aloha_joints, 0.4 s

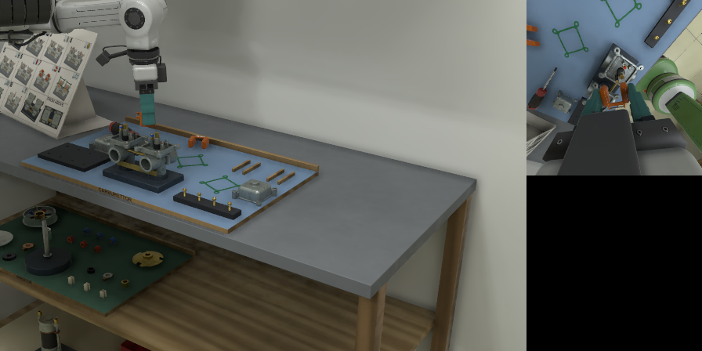R joints -60 72 95 131 -73 -97 -24, 624 -38 171, 2 -2 -100, -73 -68 0, 48. Torso joints 533. Base. Camera -581 -1080 705, 78 48 -39, 53 -85 2
[-1.044, 1.263, 1.650, 2.295, -1.270, -1.688, -0.420, 0.51, 0.533, 0.000, 0.000, 0.000]

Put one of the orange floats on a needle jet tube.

[-1.106, 1.251, 1.645, 2.314, -1.239, -1.710, -1.019, 0.48, 0.533, 0.000, 0.000, 0.000]
